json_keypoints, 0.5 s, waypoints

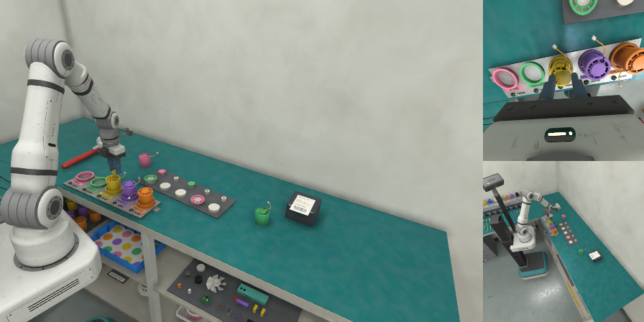R 424 272 116, 1 0 -100, 14 -99 1, 32. Base. Camera -89 -823 807, 68 55 -48, 66 -75 7
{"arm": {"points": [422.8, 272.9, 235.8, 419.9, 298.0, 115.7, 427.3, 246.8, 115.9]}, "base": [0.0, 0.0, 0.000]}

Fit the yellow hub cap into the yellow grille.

{"arm": {"points": [409.3, 279.1, 225.8, 408.5, 288.9, 105.8, 411.2, 269.1, 105.8]}, "base": [0.1, 0.0, 0.000]}
